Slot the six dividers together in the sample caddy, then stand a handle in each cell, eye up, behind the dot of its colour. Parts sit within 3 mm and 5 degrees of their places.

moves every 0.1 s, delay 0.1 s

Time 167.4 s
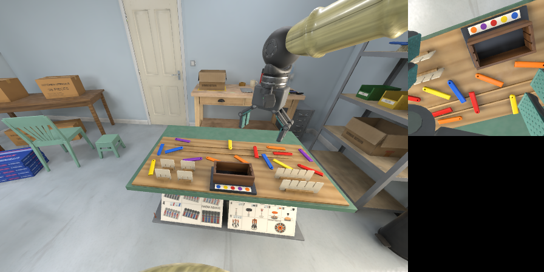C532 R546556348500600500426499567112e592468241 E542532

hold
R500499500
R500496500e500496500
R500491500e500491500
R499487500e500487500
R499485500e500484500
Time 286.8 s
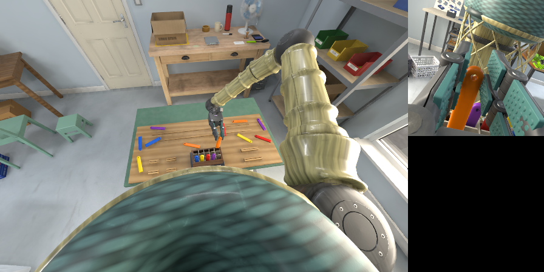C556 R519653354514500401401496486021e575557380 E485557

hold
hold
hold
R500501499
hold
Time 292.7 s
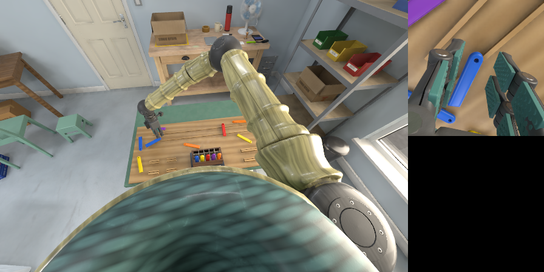C556 R421689384500600499561499421036e518561379 E485557

R500500500
R500500500
R500501499
R501505498500504500500
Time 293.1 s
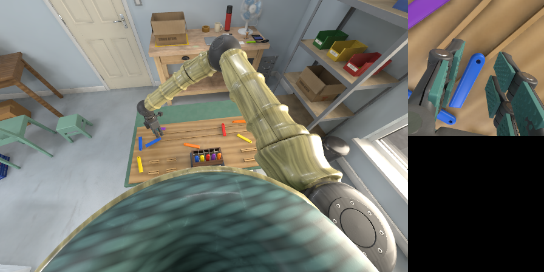C556 R420689384500600500561500421036e516560378 E485557

R502510497500508500500
R503519496500509500500e498511500
R502526496500507500500e497517500
R502526498500504500500e497518500
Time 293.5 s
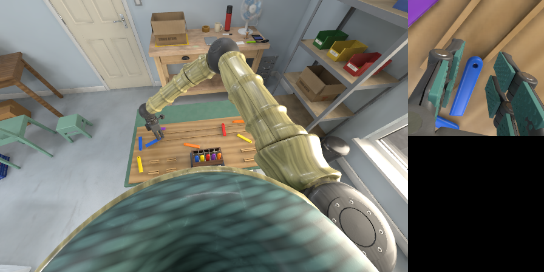C556 R421695382500600500553500415036e515562378 E485557

R501519500
R500511500
hold
R500501499500500500463
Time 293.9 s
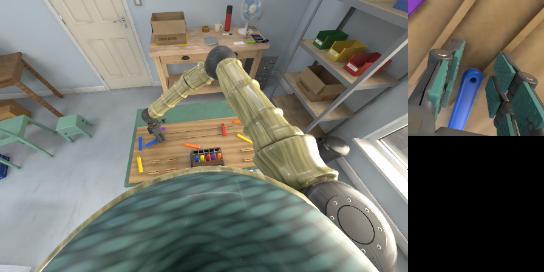C556 R422703382500600500551500414036e514568378 E485557

hold
hold
R499501500
hold
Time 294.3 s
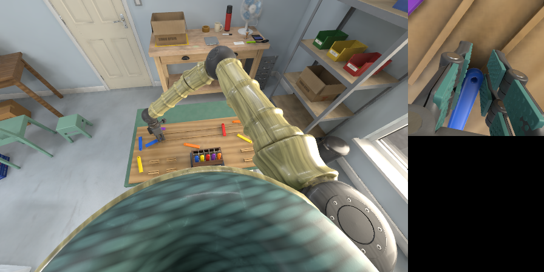C556 R422703382500600499551499414021e514568378 E485557

hold
R499494500
R500486500
R502475499499502500500
R506468498496505499500e515483503
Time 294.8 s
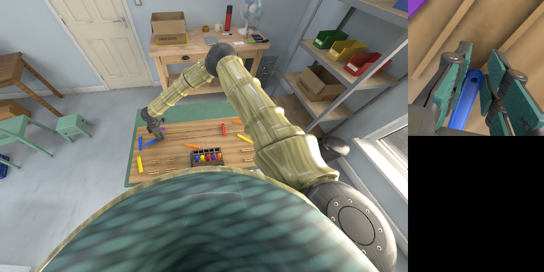C556 R422699382500600499550499414021e514566378 E485557

R513470494490512498500e523490505
R522477491485519496500e531500507
R530480488480525492500
R535481485476530489500
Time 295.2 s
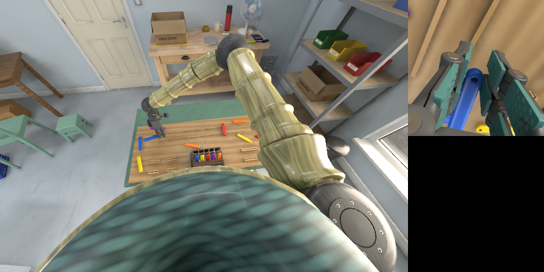C556 R429686379503599483530483406021e523560380 E485557

R536480483475531486500e533511506
R538479483475530482500e532510504
R538479484475529479500e526510503
R537480484475527476500
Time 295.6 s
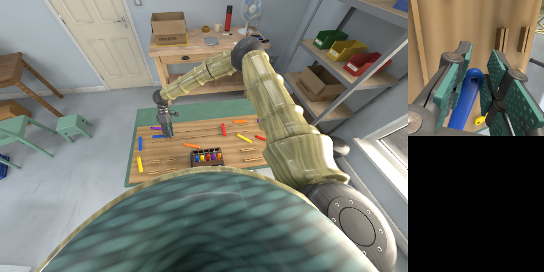C556 R445677372507585448480450416021e538562383 E485557

R537478484475525473500
R538480483476522471500
R538479485476520469500e514508501
R537479485477517467500e514506500
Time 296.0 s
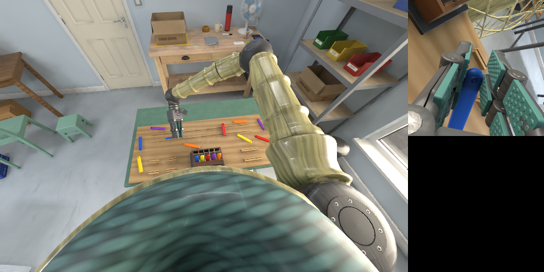C556 R461668365511557419433444451021e546565383 E485557

R538479485477514465500e510504500
R537479485477510465500e508504500
R533480487479507468500
R529484488482504472500
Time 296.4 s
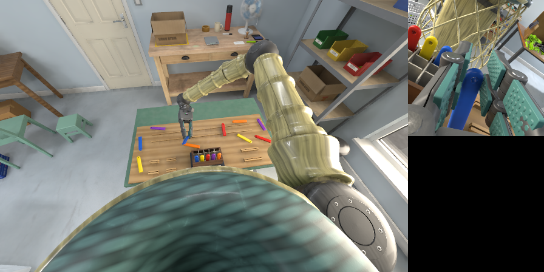C556 R477659358513520403405476482021e552566383 E485557

R521488492487502479500
R512493496492500487500
R505497498496499494500
hold
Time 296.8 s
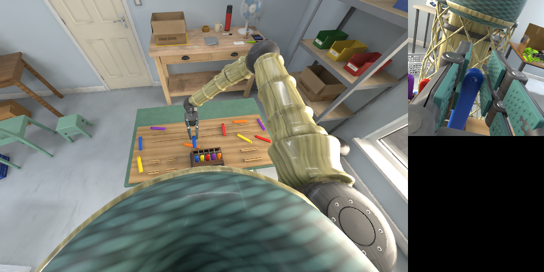C556 R485654355514500401401499486021e553566383 E485557

hold
hold
R501500494501503499500
R502500486502506499500
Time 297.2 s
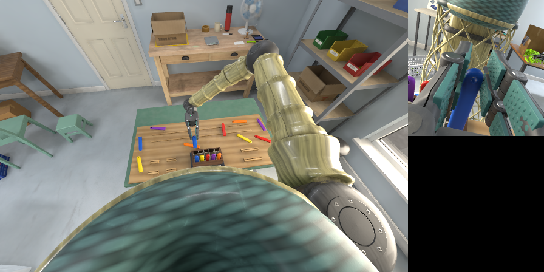C556 R485654355514500401401500486021e552566383 E485557

R505501478504510500500
R506502472505512500500e533491497
R505508477504510500500
R503517485502507500500
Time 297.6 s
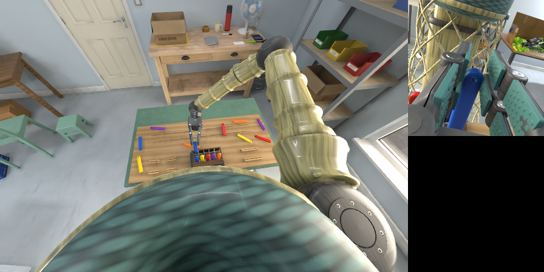C556 R487655345499505400400501501021e562562382 E485557

R500526493
R499532498
R499531500
R500528499
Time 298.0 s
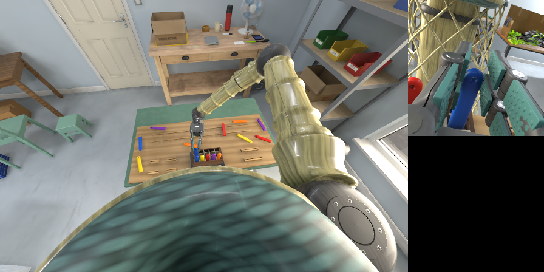C556 R487667342495506400400501505021e564568382 E485557

R500521499e497517500
R500514500501501500500
R500508500
hold
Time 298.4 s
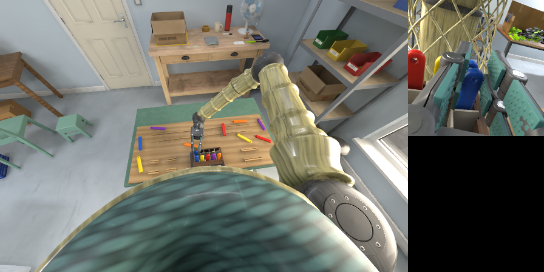C556 R487675342494506400400501506021e562576383 E485557

hold
hold
hold
R500500499500500500510
R500500499500500500505
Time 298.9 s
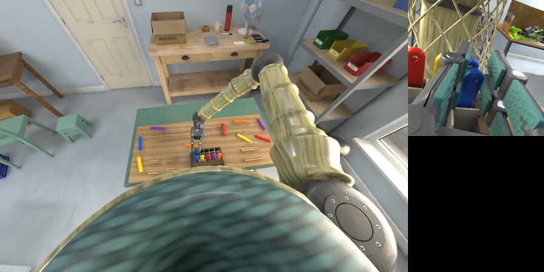C556 R487675342494507400400501506021e561576383 E485557

hold
hold
hold
hold
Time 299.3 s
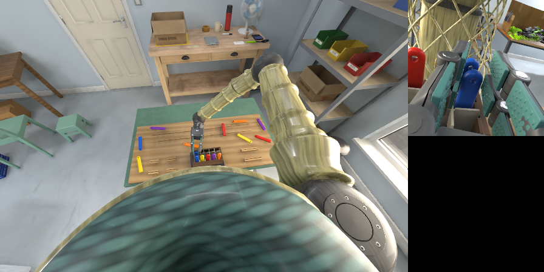C556 R487675342494507400400501506026e562576383 E485557

hold
hold
hold
hold
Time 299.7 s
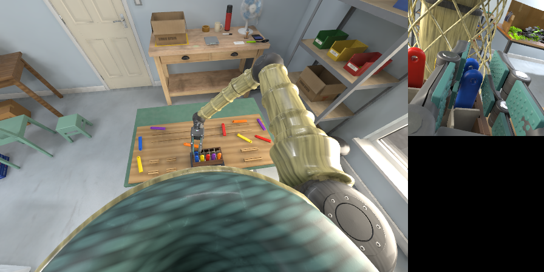C556 R487675342494507400400501506026e562576383 E485557

hold
hold
hold
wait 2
R499494500
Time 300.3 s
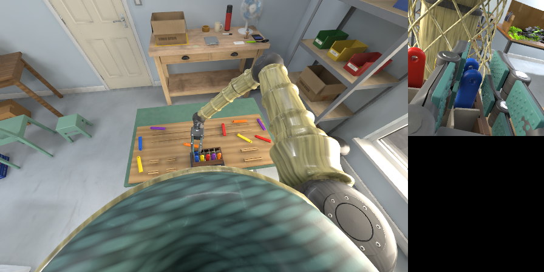C556 R487675342494507400400501506026e562576383 E485557

R499486500
R500477500
R502474500501500500510
R507482502503499501500
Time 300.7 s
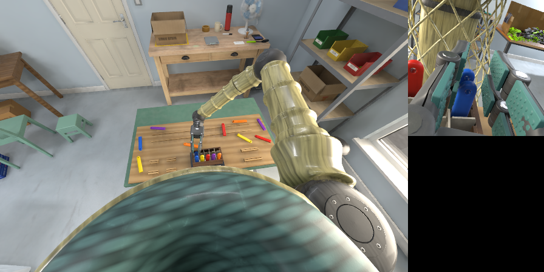C556 R487670342494507400400501506026e563572383 E485557

R514494504506499504500
R526504508512499507500e530485495
R538509512518498510500
R547512515522496513500
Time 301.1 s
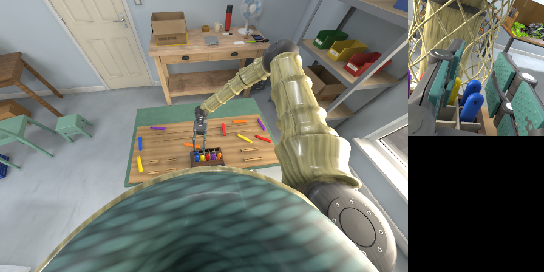C556 R494666344495517402400495504036e571564381 E485557

R552515517524494514500e548473485
R553515518525493513500e549475482
R554515518526491512500e552475478
R554515518525490512500
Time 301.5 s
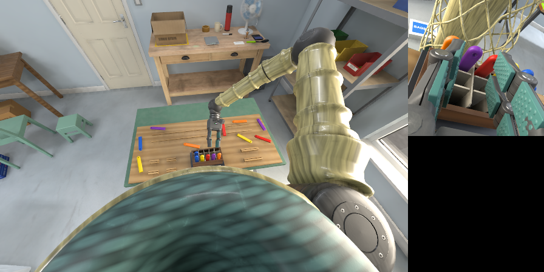C556 R516673351495549413403475492036e592553375 E485557

R554515518525489511500
R554514518526487509500e547479471
R554514518526486508500
R554514518525486507500
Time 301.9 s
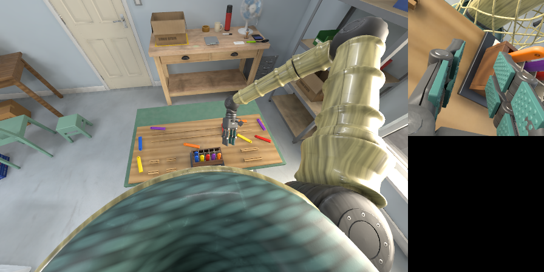C556 R539679359496577436412467466036e613544363 E485557

R554514519525485506500e542487466
R554514519526485504500e542491464
R554514518525485502500e539493464
R549512516523485501500e533496467
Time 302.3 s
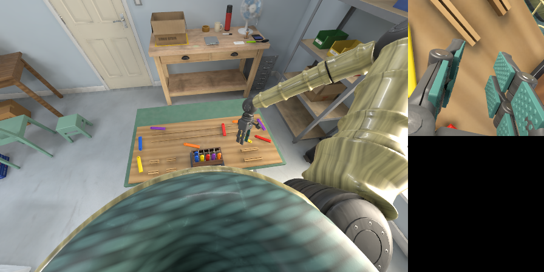C556 R563686367497595469426477437036e633539348 E485557

R541510514519487500500e528499471
R529506510514491499500e519501479
R518504506509495498500e512501487
R509502503504498499500e504501495
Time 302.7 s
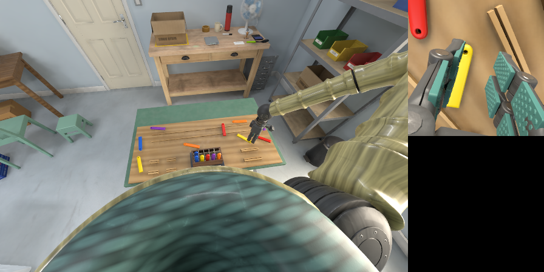C556 R580690373498600496439496421036e645539335 E485557

Re501500499
R500500500500500499500
hold
hold
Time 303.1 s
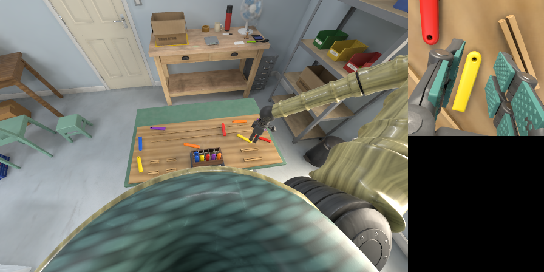C556 R582691374499600499441499419036e647540334 E485557

R499504500
R499510499
R499519499
R499526500e492516514
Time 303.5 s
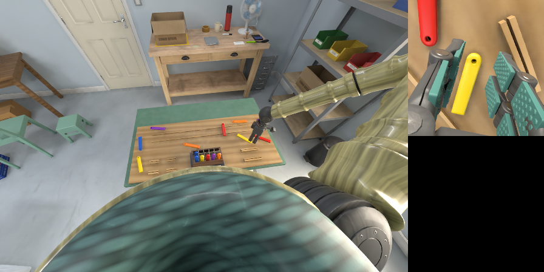C556 R582693374500600499441499419036e646541336 E485557

R499525500e494517512
R500519500
R500510499
R499503499
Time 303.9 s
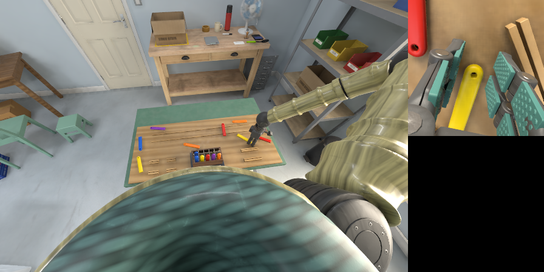C556 R582704374500600499441499419036e642547341 E485557

hold
R499501500500499500500
R500501500500499500490
R500501500500500500490
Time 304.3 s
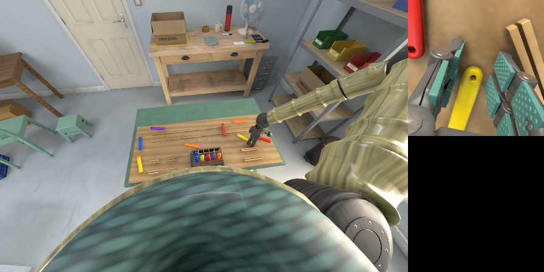C556 R582704374500600500441499419036e642547342 E485557

R499501499500500500490
R499501500500500500473
R500501500
hold
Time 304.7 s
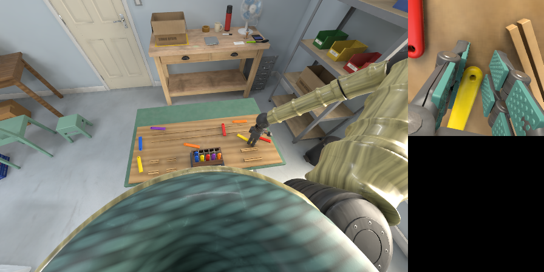C556 R582704374499600500441499419023e642547342 E485557

hold
hold
R500494499
R499486499
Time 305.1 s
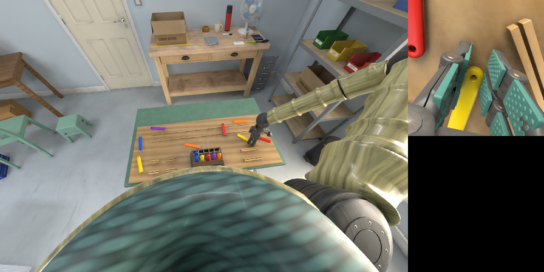C556 R582704374499600500441499419021e642547342 E485557

R496475499498501499500e503485492
R491467497495503499500e499481494
R478468495489505498500e486480508
R465473493483508496500e469485526
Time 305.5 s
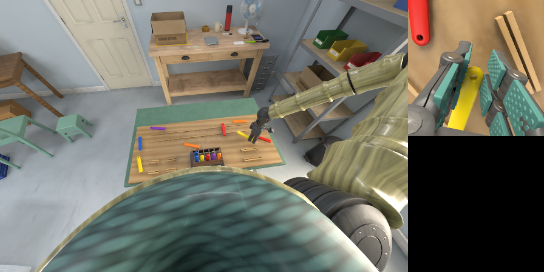C556 R580693373500600495439496421021e643541338 E485557

R452476491476511494500e454491540
R443476489472513492500e446498545
R439475487470514491500e441505545
R437474486470514490500e438511543
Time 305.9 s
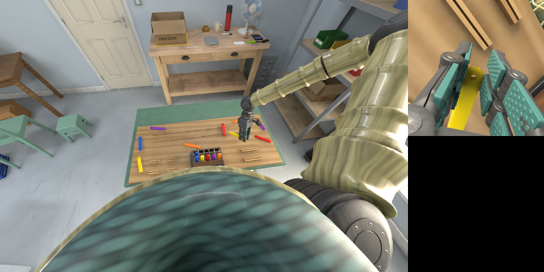C556 R559682369506591460425478438021e626536353 E485557

R437474486470512488500e437515540
R437474487470511486500e436518536
R437475487470510485500e435523532
R437474487470509484500e434526528
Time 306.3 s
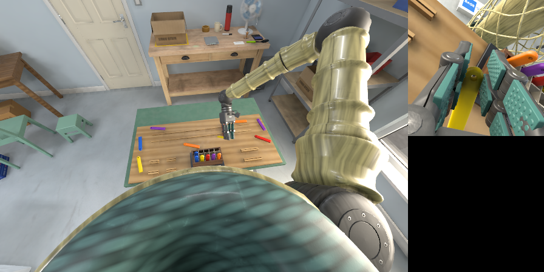C556 R533671364511563424411472464021e599541370 E485557

R438474487471508483500e435527523
R439474488471507482500e437528518
R445477489473504484500e443528513
R453480490477502486500e451526509
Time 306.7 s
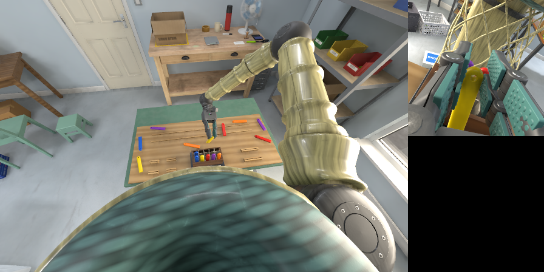C556 R507659359514523404403486483021e571552380 E485557

R466485493484502490500e468519505
R479491495490501493500
R491496497495501497500
R497499499498500499500
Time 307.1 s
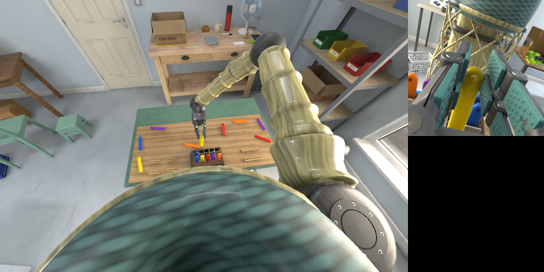C556 R495654356514501401401495486021e555560383 E485557

R499500500
hold
R500500499
R501500494
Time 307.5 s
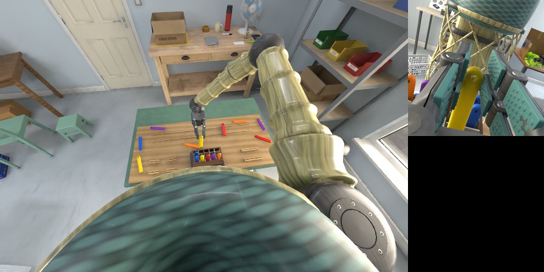C556 R494654356514500401401496486021e554560383 E485557

R502500487
R502500478
R503502473
R503510477
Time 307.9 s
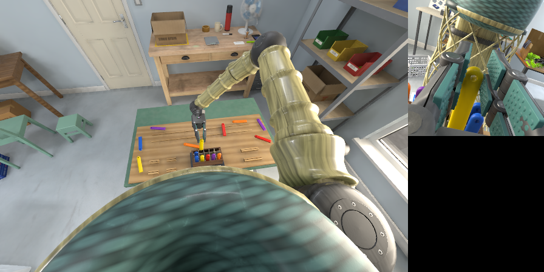C556 R495654349514500401401496486021e555559383 E485557

R502519486
R501527494e497523502
R500532499
R500532500501501500500
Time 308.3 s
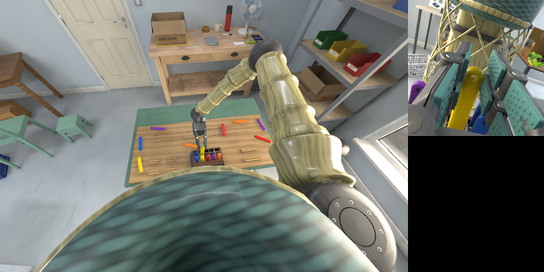C556 R496665344514499401401496486021e555566383 E485557

R500529499
R500521499
R499515499
R499508500
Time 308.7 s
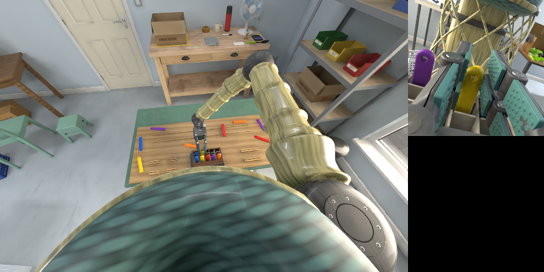C556 R496676344513500401401496487021e552575383 E485557

R500503500
hold
hold
R500500500500500500510
R500500500500500499505
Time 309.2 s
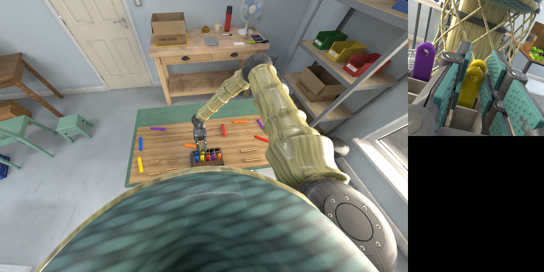C556 R496678344513500401401496487021e551577383 E485557

hold
R499500499500500500500
hold
R500500500
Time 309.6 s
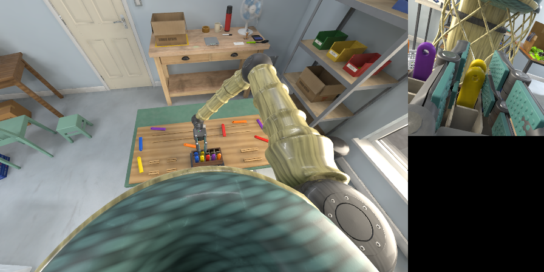C556 R496678344513500401401496487026e551577383 E485557

hold
hold
hold
R500493500
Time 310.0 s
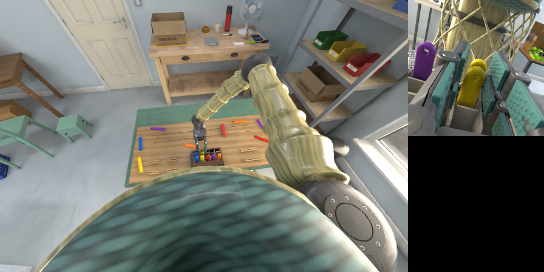C556 R496678344513500401401496487026e551577383 E485557

R500485500
R500477499
R500474499500500501510
R502481504502500505500
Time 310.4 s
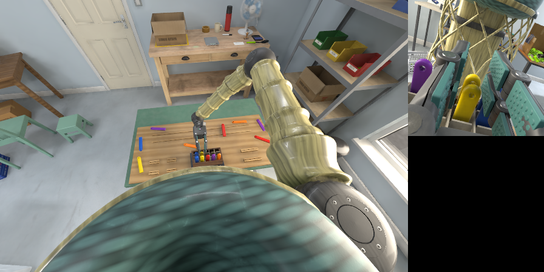C556 R496671344513500401401496487026e552572383 E485557

R504493509504499511500
R508502516507498520500e523499499
R512507522510497529500e533501497
R516510527512494536500e537500496
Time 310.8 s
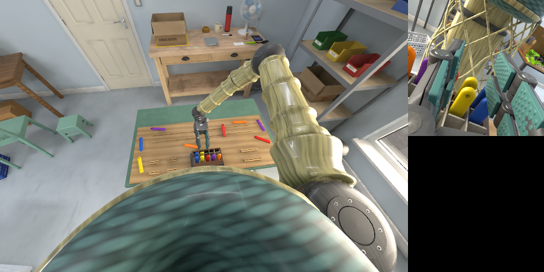C556 R499670349514511402405474483036e559568383 E485557

R517511529514491539500e541499494
R517509532515489539500
R517511531515486538500
R517511531515482537500
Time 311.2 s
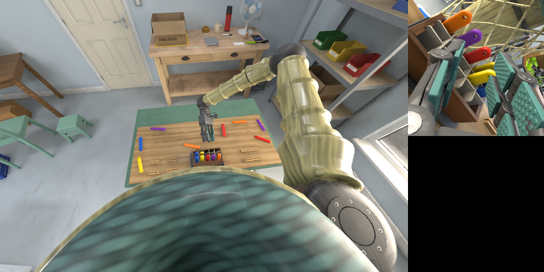C556 R506673362513540409437432462036e576567381 E485557

R517511531515479536500e533500491
R517511532516477535500e534503490
R517511532516475533500
R517511531516473530500
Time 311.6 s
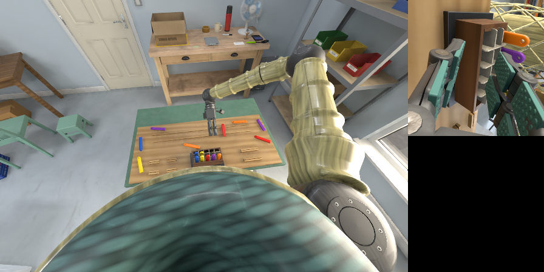C556 R514678377510566426495426433036e591567377 E485557

R516511531517471528500
R516510532517468526500e528500488
R517510532517466524500e527502488
R517511532518465521500e526502488
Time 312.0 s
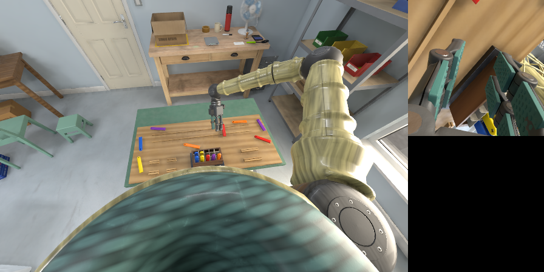C556 R522682391507586449554454430036e603566372 E485557

R517510532519465518500e524501488
R517511531519463515500e522500488
R516509531519463512500e521499488
R515508529517465509500e519500489
